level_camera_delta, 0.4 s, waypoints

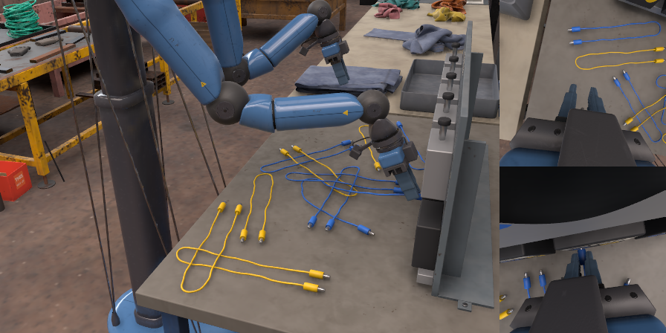R 352 605 1019, 44 88 -18, -37 0 -93, 13. L 283 513 1584, 36 93 -11, -29 0 -96, 24. Base. Camera 681, -2 46 89, 100 4 0

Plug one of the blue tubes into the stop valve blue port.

R515500494500500499487 L501501499500500501500 B500500500
